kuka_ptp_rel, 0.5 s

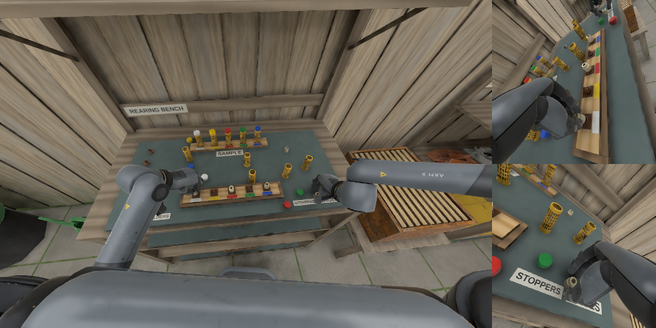R joints 71 90 -102 128 -150 43 -92, 430 -258 42, 0 0 -100, 100 -2 0, 27, tips 17 25 124, 25 68 124, 6 68 124, -13 40 67. L joints -19 25 -7 139 37 -76 -28, 406 215 70, 10 5 -99, -68 74 -3, 5, tips 17 -35 123, 25 -58 124, 6 -56 124, -14 -43 57. Torso joints 735. Base. Head 3 53. Camera 123 4 621, 60 3 -80, 5 -100 0

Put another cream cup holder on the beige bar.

R: PTP_REL {A1 0.14, A2 -0.24, A3 0.02, A4 -0.26, A5 0.38, A6 0.03, A7 -0.23}
R: GRIP(26.8)
L: PTP_REL {A1 -0.77, A2 -1.66, A3 -0.73, A4 -0.81, A5 -2.54, A6 1.09, A7 0.63}
L: GRIP(0.0)
L: SET_thumb({thumb_x -0.8, thumb_y -1.0, thumb_z -0.5})
L: SET_index({index_x 0.0, index_y -0.4, index_z -0.3})
